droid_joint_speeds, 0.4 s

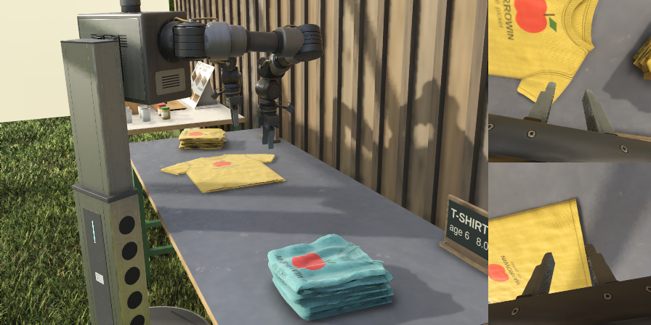R joints 88 30 -114 108 -62 -10 13, 473 -200 154, 3 6 -100, -47 -88 -7, 46. L joints 87 4 -121 47 -60 21 -75, 656 142 156, 1 -8 -100, 57 82 -6, 40. Torso joints 877. Base. Camera -1005 -1460 673, 70 65 -29, 68 -74 -3

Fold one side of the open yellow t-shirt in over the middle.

[-0.02, 0.00, 0.00, -0.01, 0.01, -0.01, -0.01, 0.58, -0.02, 0.00, 0.02, -0.02, -0.01, -0.01, -0.02, 0.63, -0.084, 0.000, 0.000, 0.000]
